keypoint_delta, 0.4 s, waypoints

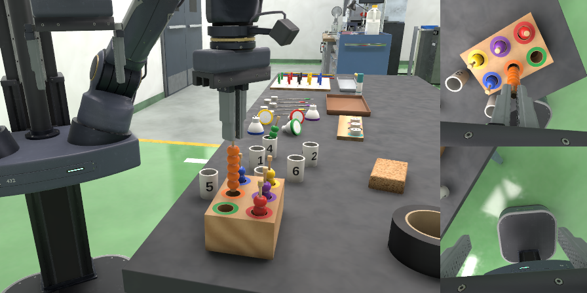R -223 87 590, 0 100 0, -90 0 -44, 110. L 17 159 526, 0 100 0, -75 0 -66, 7. Camera 324, 0 33 94, 100 1 0

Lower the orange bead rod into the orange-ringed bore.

R500500500500501501500501501 L500532499505499506494499498
